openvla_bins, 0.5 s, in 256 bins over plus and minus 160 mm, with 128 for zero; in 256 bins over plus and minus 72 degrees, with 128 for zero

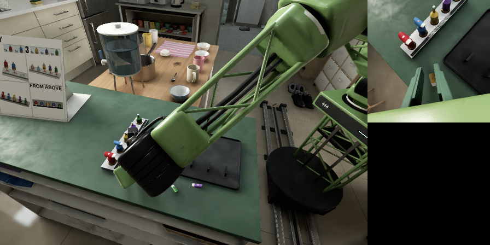R -148 138 514, -39 29 87, 77 -42 48, 24. Base. Camera 497, 4 -72 -69

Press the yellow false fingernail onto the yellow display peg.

131 135 129 129 128 131 59 128 128 128
